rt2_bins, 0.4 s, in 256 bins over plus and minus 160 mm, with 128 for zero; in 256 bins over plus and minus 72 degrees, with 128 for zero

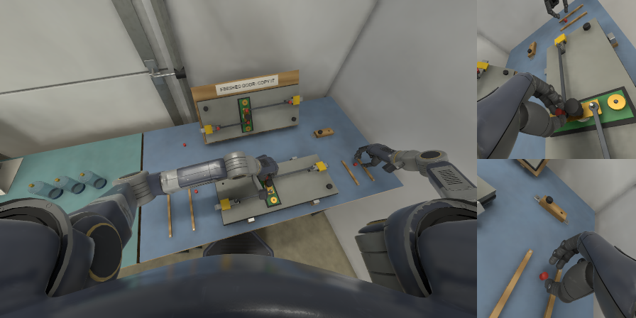R 458 -560 48, 8 2 -100, 96 26 8, 24, tips 15 28 124, 24 66 125, 6 66 125, -10 40 66, -21 39 60. L 362 -114 87, 4 -6 -100, -50 86 -7, 4, tips 15 -37 124, 24 -56 125, 6 -56 125, -10 -43 56, -22 -42 51. Base. Head 0 60. Camera 99 -2 692, 50 0 -87, 0 -100 0

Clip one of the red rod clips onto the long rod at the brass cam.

0 128 128 128 128 128 128 191 128 128 128 128 128 128 128 128 128 128 128 128 128 128 128 129 128 128 128 128 128 255 128 128 128 128 128 128 128 128 128 128 128 128 128 128 128 128 128 128 128 128
